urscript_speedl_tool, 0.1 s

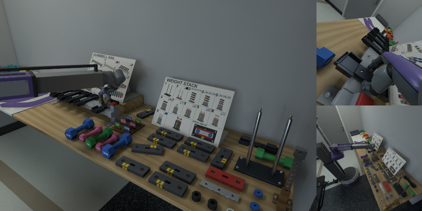R -317 534 1174, 0 100 2, -83 -1 55, 28, tips 14 24 121, 23 67 123, 6 67 122, -7 28 64, -17 31 57. Base. Camera 630, 1 41 91, 100 -2 0

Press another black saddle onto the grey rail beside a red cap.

speedl(in_tool([-0.004, -0.006, -0.046, 0.00, 0.00, 0.00]), a=5)
rq_move(218)
set_thumb([0.000, 0.000, 0.000])
set_index([0.000, 0.000, 0.000])
set_middle([0.000, 0.000, 0.000])
set_ring([0.000, 0.000, 0.000])
set_little([0.000, 0.000, 0.000])
set_base([0.000, 0.000, 0.00])
